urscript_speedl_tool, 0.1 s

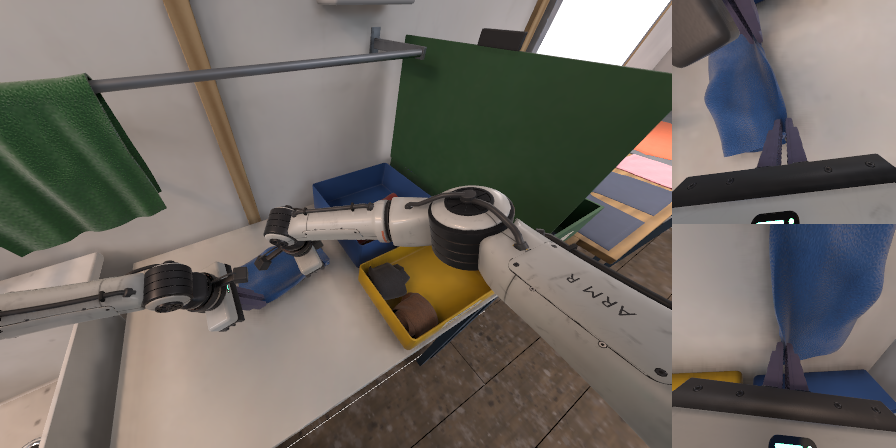R -52 543 379, 18 93 32, -45 -21 87, 5. L -201 555 269, 25 91 34, 44 21 -87, 8. Base. Head 0 45. Camera 1358, 0 71 71, 100 0 0

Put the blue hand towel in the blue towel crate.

speedl(in_tool([0.000, 0.000, 0.000, 0.00, 0.00, 0.00]), a=5) # right
rq_move(255) # right
speedl(in_tool([-0.003, -0.007, 0.001, 0.03, 0.01, -0.03]), a=5) # left
rq_move(241) # left
set_base([0.000, 0.000, 0.00])
set_head([0.00, 0.00])
